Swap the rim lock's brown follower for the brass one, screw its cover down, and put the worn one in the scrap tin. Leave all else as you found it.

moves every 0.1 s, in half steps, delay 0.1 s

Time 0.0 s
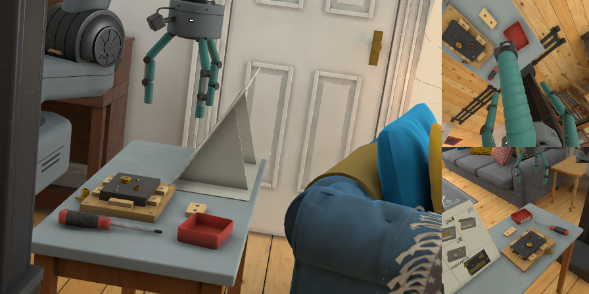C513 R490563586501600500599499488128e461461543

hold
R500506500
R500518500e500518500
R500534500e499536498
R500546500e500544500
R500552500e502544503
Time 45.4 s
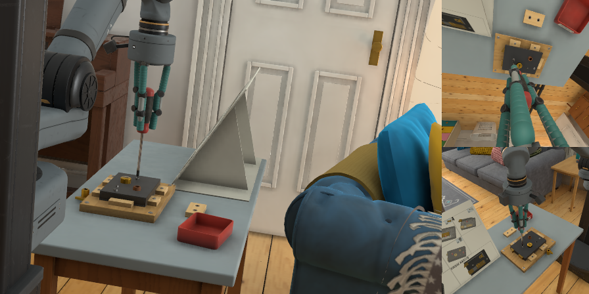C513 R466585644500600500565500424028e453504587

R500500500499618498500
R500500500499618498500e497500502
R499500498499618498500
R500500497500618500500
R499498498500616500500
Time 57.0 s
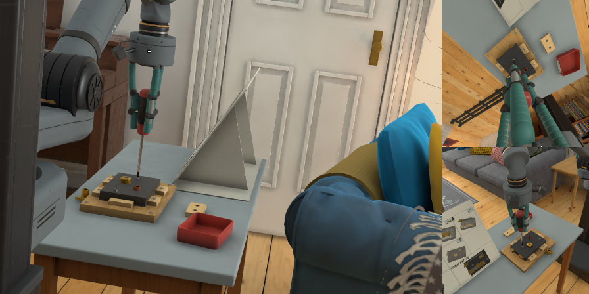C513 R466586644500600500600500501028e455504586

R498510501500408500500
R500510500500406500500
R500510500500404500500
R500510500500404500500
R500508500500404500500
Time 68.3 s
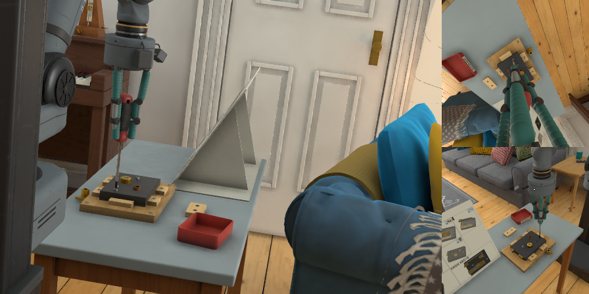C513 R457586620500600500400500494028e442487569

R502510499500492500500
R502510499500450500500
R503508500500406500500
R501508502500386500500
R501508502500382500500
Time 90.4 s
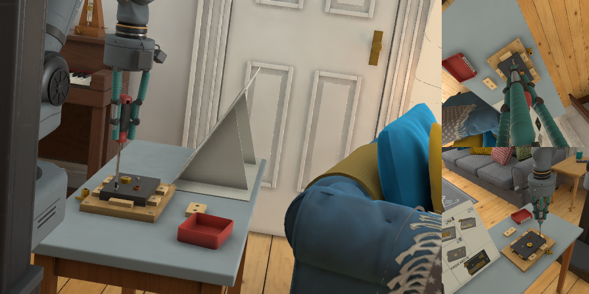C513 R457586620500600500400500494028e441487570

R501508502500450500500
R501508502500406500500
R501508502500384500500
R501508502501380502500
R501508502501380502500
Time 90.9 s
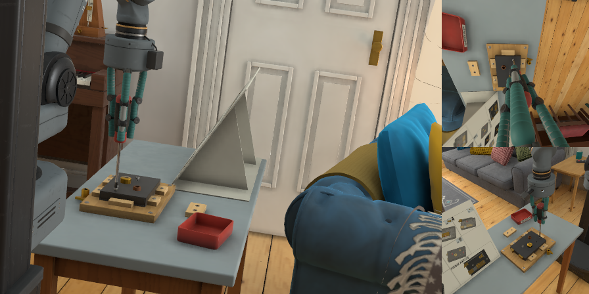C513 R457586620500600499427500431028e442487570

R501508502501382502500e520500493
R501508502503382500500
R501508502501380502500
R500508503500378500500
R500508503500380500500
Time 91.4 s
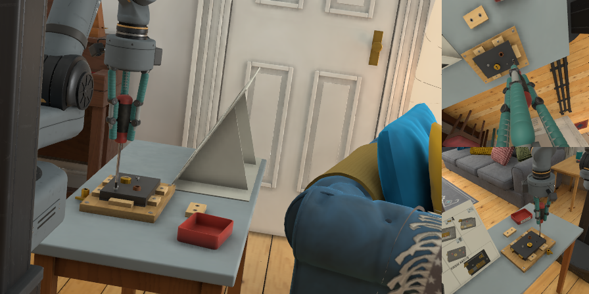C513 R457586620500600500530500404028e447487569

R500508500501380502500
R500508500501380502500
R498508501500380500500
R498508501500380500500
R500508500500380500500
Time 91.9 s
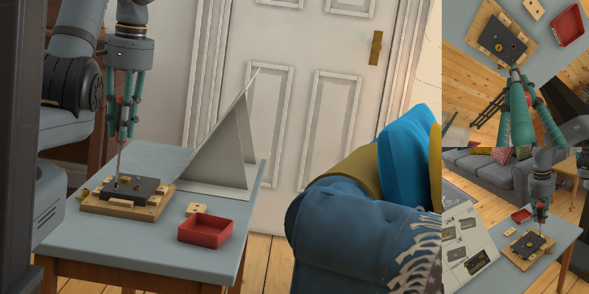C513 R457586621500600500599500486028e449488568

R500508500500380503500
R500508500498380501500
R500508500500380500500
R499508498500380500500
R500508500500380500500
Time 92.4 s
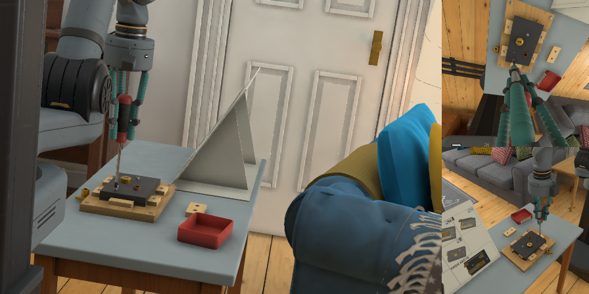C513 R457586620500600500556500583028e451488567

R500508500500380500500
R502506499500390500500
R500500500500430500500
R500492500499482498500
R500490500499544498500
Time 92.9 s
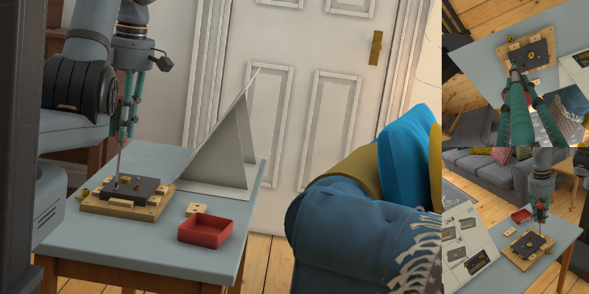C513 R457586620500600500473500596028e453489566

R500492500499594498500
R500498500500614500500
R500500503500616500500
R501500502499616498500
R500500500499616498500
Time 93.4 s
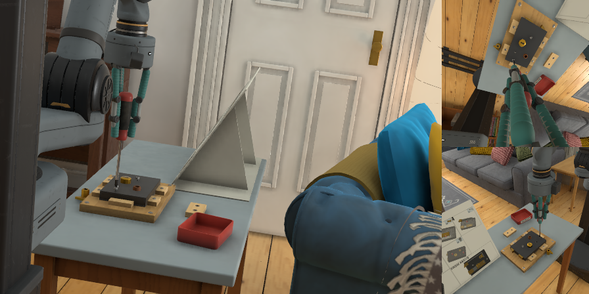C513 R457585621500600500560500580028e452488566

R500500500502618499500
R500500500502618499500
R500498500499616498500
R500500500499618498500
R500500500500618500500
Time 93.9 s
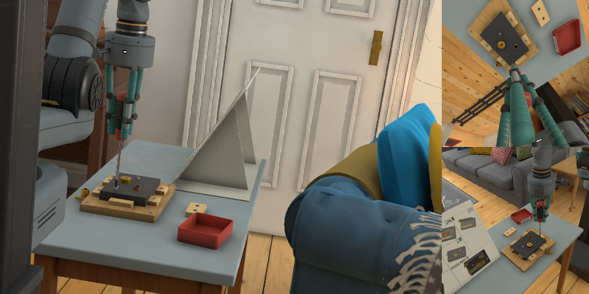C513 R457585621500600500598500481028e449487567

R502500499500618500500e497498500
R502498499499618498500
R500500500499618498500
R498500501500618497500
R500500500500618497500
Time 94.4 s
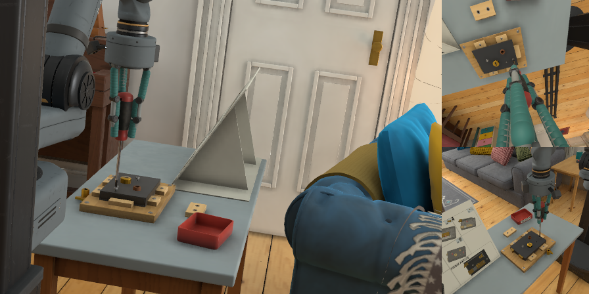C513 R457585621500600500525500403028e447487568

R502498499502618499500
R500500497500618500500
R499500498499616498500
R498500501499618498500
R500500500499618498500
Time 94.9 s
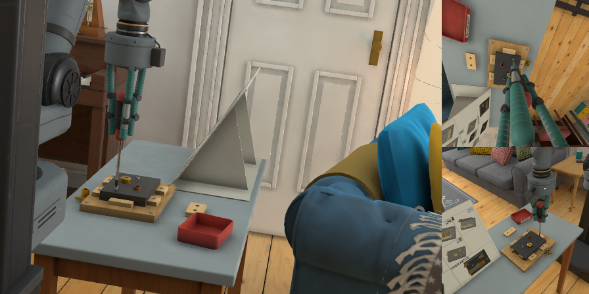C513 R457585620500600500424500435028e443487568

R499500498499610498500
R499500498499568498500
hold
R500498500500504500500
hold
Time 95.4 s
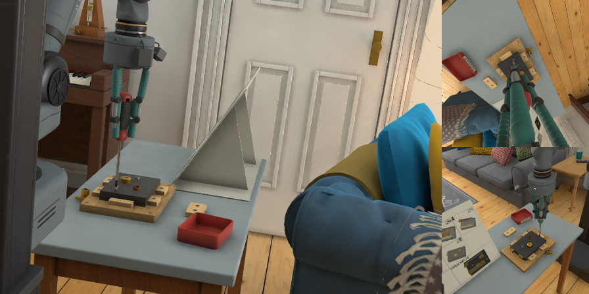C513 R457585620500600500400500494028e440487569

hold
R500506500
R501510502
R501510502
R500510500500492500500
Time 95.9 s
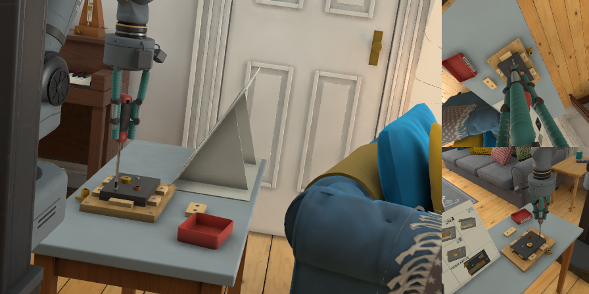C513 R457586620500600499400500494028e440487570

R502510499503450500500
R501508502501406502500
R502508503500386500500
R501508502500380500500
R501508502503380500500
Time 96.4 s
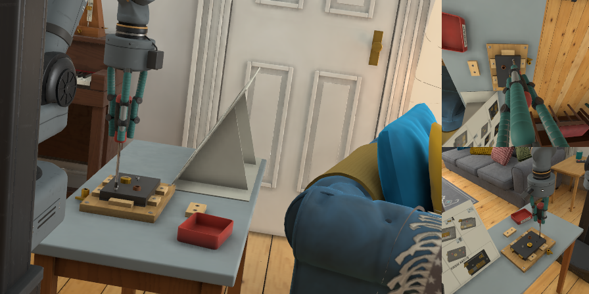C513 R457586620500600499427500432028e442487570

R501508502501380502500
R502508503500380500500
R500508503500380500500e519502496
R501508502501382502500
R501508502502380503500
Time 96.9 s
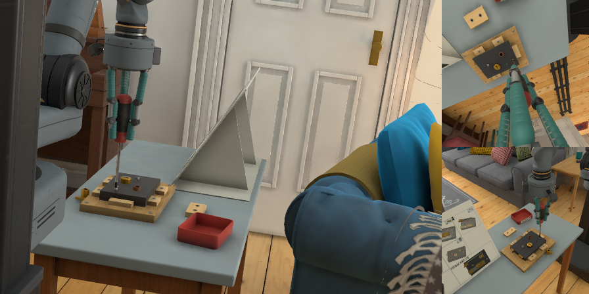C513 R457586621501600499530499405028e446487569

R501508502501380502500
R498508501500380500500
R498508501500380500500
R500508500501380502500
R500508500501380502500
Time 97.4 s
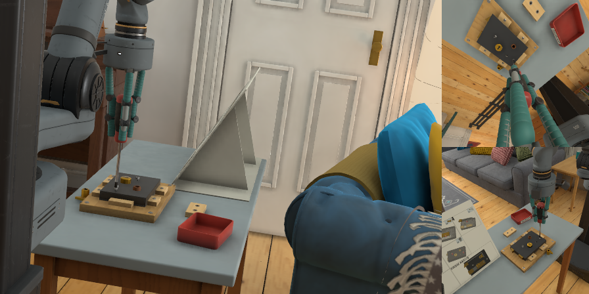C513 R457586621500600500599500486028e449488568

R500508500500380500500
R498508501500380500500
R500508500498380501500
R500508500498380501500
R500508500500380500500
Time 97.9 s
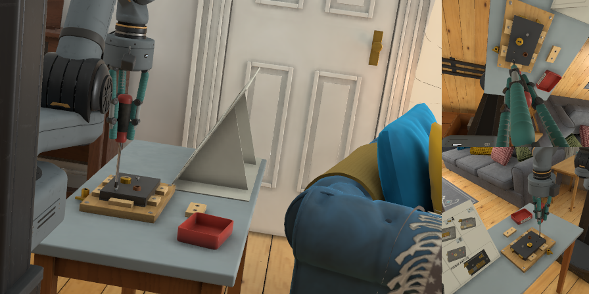C513 R457586621500600500555500583028e451489567

R502508499501382502500
R502506499500388500500
R500498500500430500500
R500492500500482500500
R500490500500536500500
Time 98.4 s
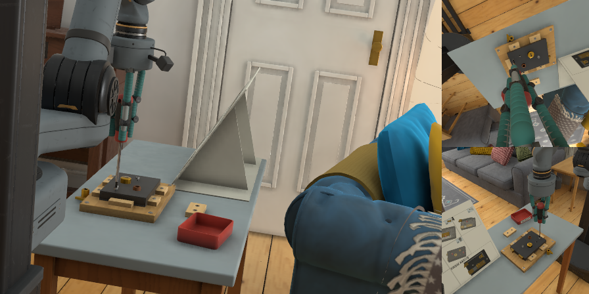C513 R457586620500600500473500596028e453489566

R500494500499574498500
R500500500499590498500
R500500500500594500500
R498498501500594500500
R500498500500594500500
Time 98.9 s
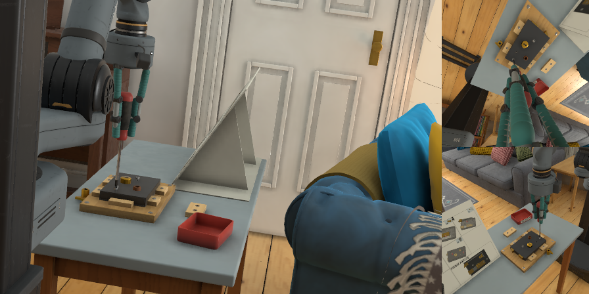C513 R457585620500600500545500590028e452488566

R501502502499594498500
R501502502499594498500
R500500500499594498500
R500498500502586499500
R500498500502554499500
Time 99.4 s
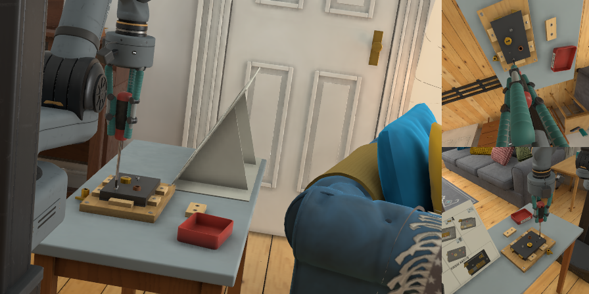C513 R457585621500600500598500522028e450488567

R500500500500518500500
hold
hold
R500504500500500500500
R499510498
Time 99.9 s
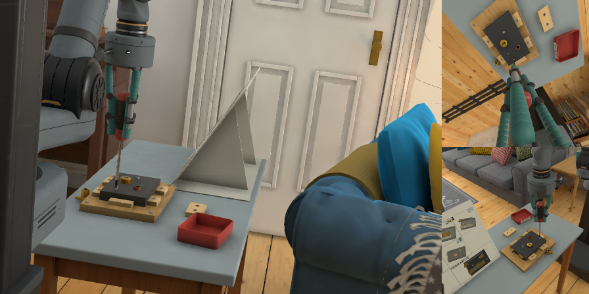C513 R457585621500600500600500506028e449488567

R499512498
R500508500500494500500
R500508500500462500500
R500508500500426500500
R500508500501408502500
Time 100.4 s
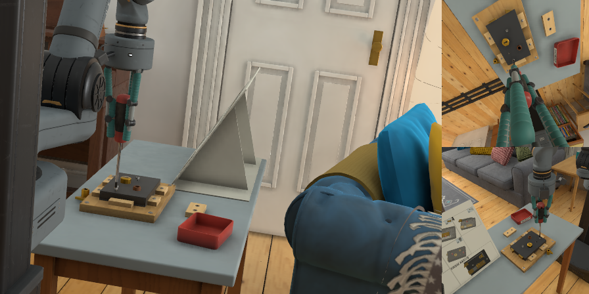C513 R457586620500600500597500526028e450488567

R500508500498404501500
R500508500498404501500
R500508500500404500500
R502508499500404500500
R500508500500404500500
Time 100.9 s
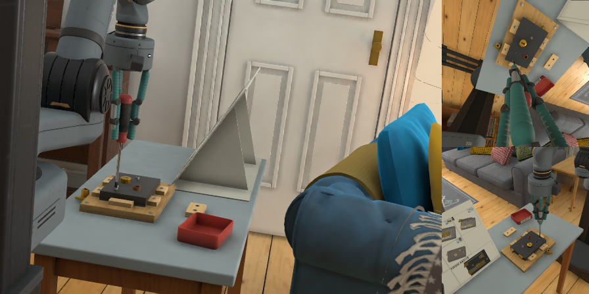C513 R457586620500600500540500592028e451488567

R500508500498404501500
R502508499500410500500
R502508499500444500500
R500508500500480500500
hold
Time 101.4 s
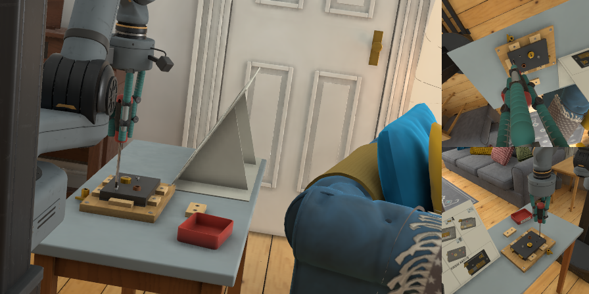C513 R457586620500600501473499596028e453489566

hold
R500504500
R500502500500500500510
R500502500500500500504
R500498500
R498480497
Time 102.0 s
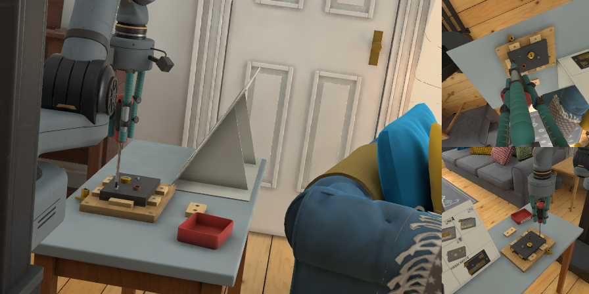C513 R457586620500600500472500596033e453489566

R494464495
R491458494
R490460493
R491470491
R494480492
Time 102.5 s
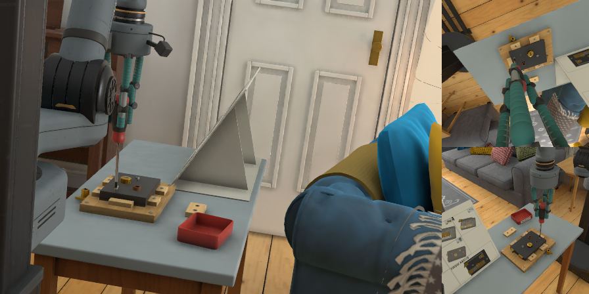C513 R455578619500600501472499596033e451486562

R495490496
R497496500498500501496
hold
hold
hold
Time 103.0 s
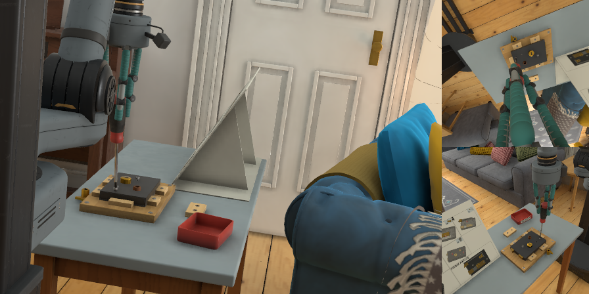C513 R454575618500600500472500596033e451485561

hold
hold
R500478500
R500458497499502498500
R507458490500510497500
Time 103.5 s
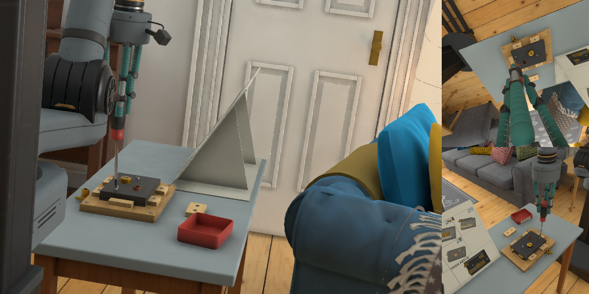C513 R454571618500600500472500596032e451485560

R513474481500522497500
R525490465499538496500
R534502451500554493500
R541508437503570490500
R538514429506574484500
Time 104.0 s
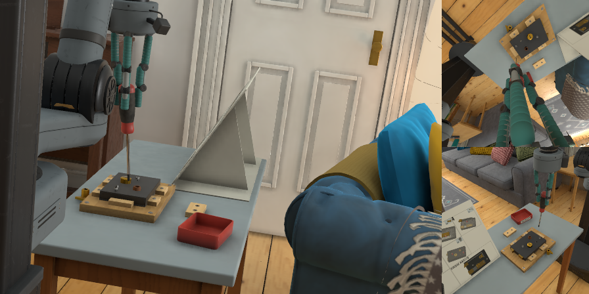C513 R460567609505600501507499600032e451482552

R507528434507556465500
R471542445506532447500
R448556458505516435500
R443564467504506433500
R452570473503498439500
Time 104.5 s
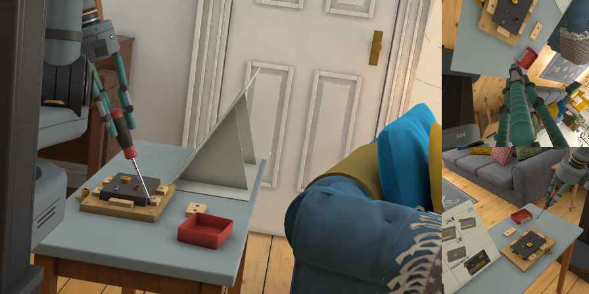C513 R457579593546589503539477589032e438478543

R461572479503496449500e370550614
R471572484502498462500e386570598
R486568488503500476500e412574570
R494558492502500489500e445558544
R498542497e474536526
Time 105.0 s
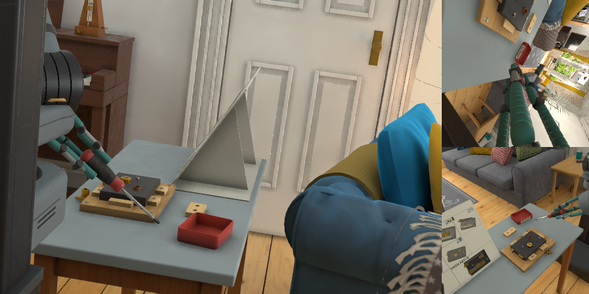C513 R449598588577564506526461589032e406493569

R492536499e483524517
R480542499e473532517
R473550500e465544517
R474556501
R477558502
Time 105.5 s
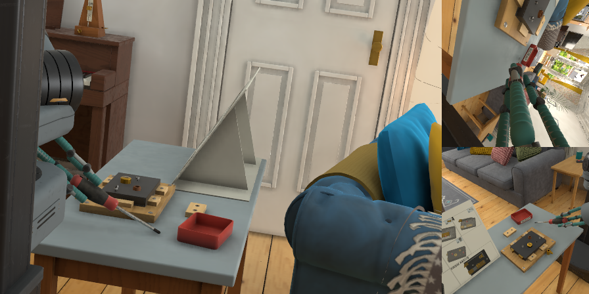C513 R445610587578562506525460588035e396505576

R483556500
R487550499
R493538500
R494526502
hold
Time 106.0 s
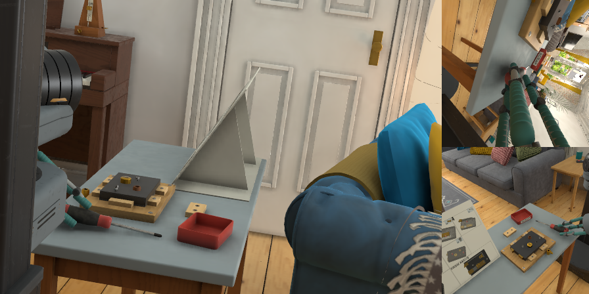C513 R441622587579561506524460589036e387518580

hold
R500504503
hold
hold
R500502503500500507510
R500500503500500507514
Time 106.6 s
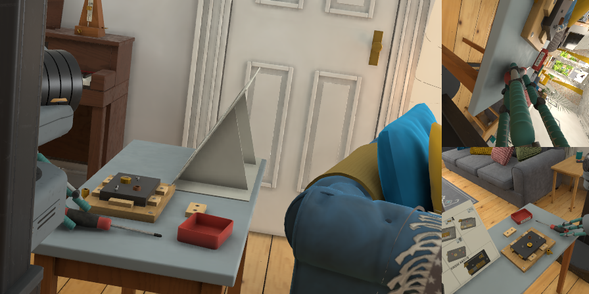C513 R441623587578562506525461588036e387518580

R500498503
R498496501
hold
R500498500498500501500
hold
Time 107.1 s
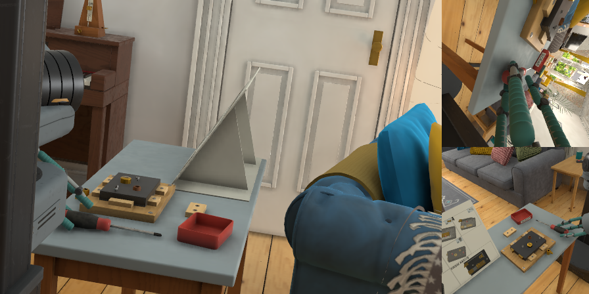C513 R441622587577564506526461588050e389516579

hold
R490472500
R478446501501500502490
R477436502504504502500
R485442506510508503500
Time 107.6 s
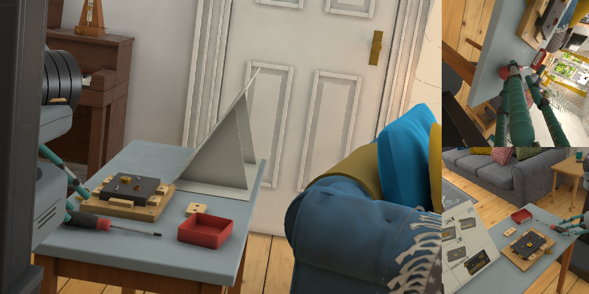C513 R438616587576565506526462589049e390510577

R497462520519518509500
R509482530529530516500
R523494543541544523500
R527498552548554527500
R529500558549562531500
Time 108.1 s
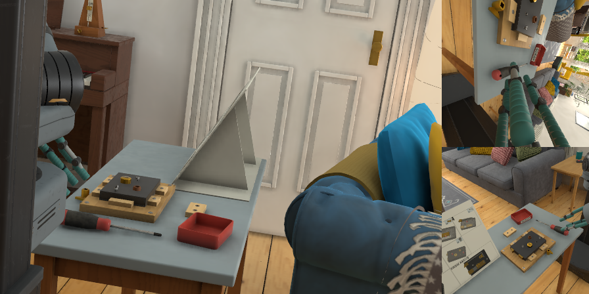C513 R439607594568573504551449569040e404499573

R530500560547566533500
R530500560545568532500
R528498561540572533500
R528498561535574532500
R530498560532576531500
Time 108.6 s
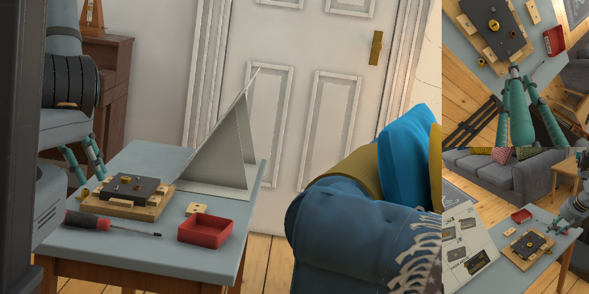C513 R447607610545589502589455499040e427494574

R530498560526578530500
R528498561524578530500
R528498561519578531500
R528498556514576530500
R523498550508566526500
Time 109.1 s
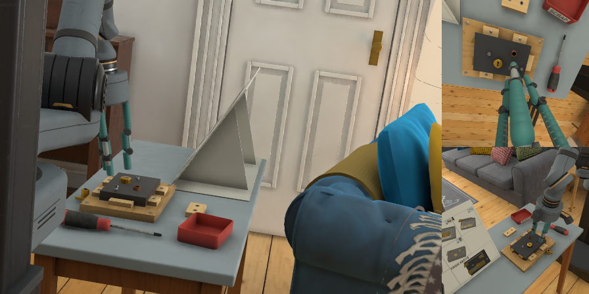C513 R455606627518598500569488428040e444498580

R517498542505556521500
R512498531503540515500
R508498519501524509500
R504500509501512504500
hold
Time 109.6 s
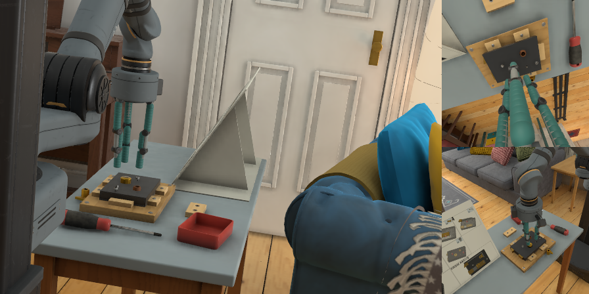C513 R460605637500600499529499404040e453504585

R500500500502500499500
hold
hold
hold
hold
R500524500
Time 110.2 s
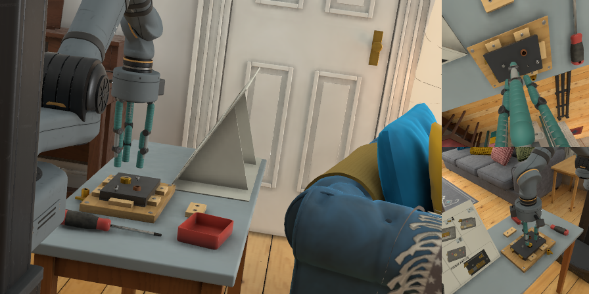C513 R460605637500600500528500404040e454504585

R498548501
R498550501
R500534503500500500460
R500516500
hold
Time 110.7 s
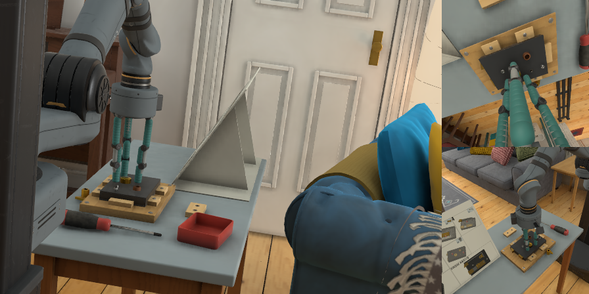C513 R460614637500600500528500404040e454508588

hold
hold
hold
hold
hold
